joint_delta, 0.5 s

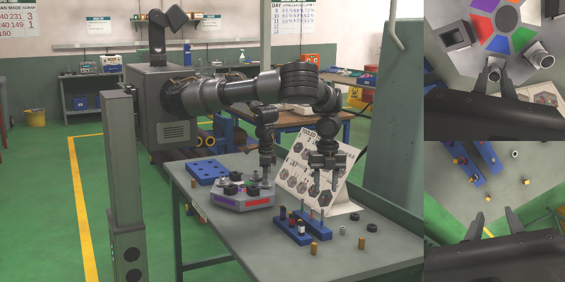R joints 115 58 -130 106 -68 7 -112, 470 -450 232, 0 0 -100, 92 -38 0, 44. L joints 87 -4 -117 80 -63 1 -36, 497 5 100, 0 0 -100, 52 86 0, 24. Torso joints 900. Base. Camera -315 -1487 751, 34 90 -27, 93 -36 -2

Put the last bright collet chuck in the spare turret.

R500500500500500501500500 L496498498495502499497520 B500500500
